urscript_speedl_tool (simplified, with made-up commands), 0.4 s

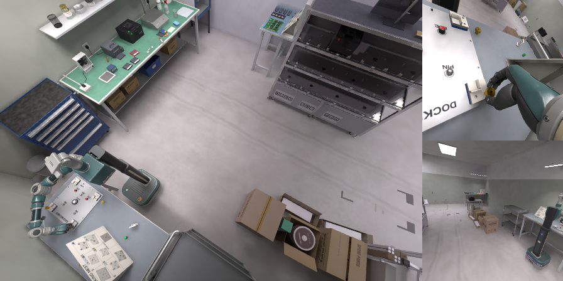R -1206 1665 -53, 0 100 -3, 97 1 25, 19, tips 15 28 124, 24 60 126, 7 64 125, -10 43 56, -22 42 51. Base. Camera 2585, 1 91 42, 100 -1 0

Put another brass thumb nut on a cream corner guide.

speedl(in_tool([0.002, 0.001, 0.005, 0.00, 0.00, 0.00]), a=5)
rq_move(193)
set_thumb([-0.002, -0.038, 0.007])
set_index([0.004, 0.023, 0.004])
set_middle([0.000, 0.020, 0.005])
set_ring([0.000, 0.000, 0.000])
set_little([0.000, 0.000, 0.000])
set_base([0.000, 0.000, 0.000])
